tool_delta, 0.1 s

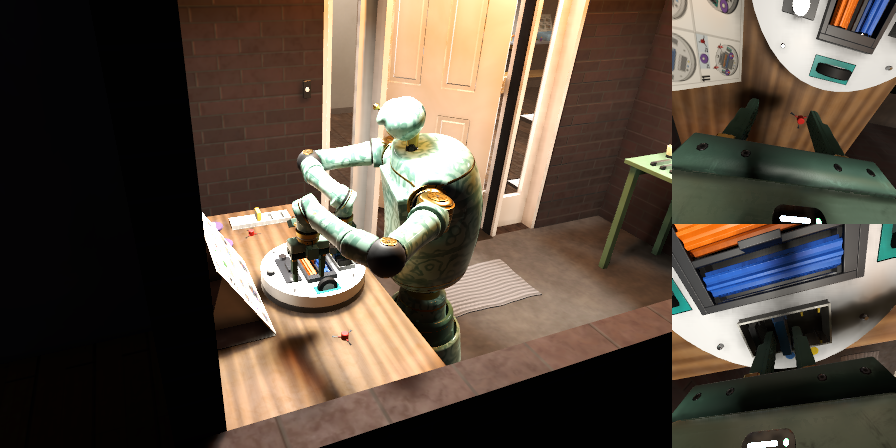R 42 927 1459, 0 100 -1, -37 1 93, 24. L -58 845 1216, 0 100 0, 93 0 37, 68. Base. Camera 1022, 1 49 87, 100 -3 0

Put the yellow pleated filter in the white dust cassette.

R500500494500500500500 L500500500 B500500500
